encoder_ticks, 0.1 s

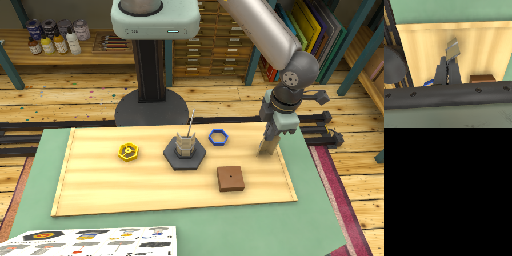R joints -20 63 26 61 -26 62 -49, 614 358 823, 0 0 -100, 100 7 0, 2. Torso joints 491. Camera 1034 85 1401, -61 9 -78, 8 100 5
1825,2759,2340,2740,1755,2751,1492,2,491

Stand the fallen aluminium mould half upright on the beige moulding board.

1825,2759,2340,2740,1755,2751,1492,0,491
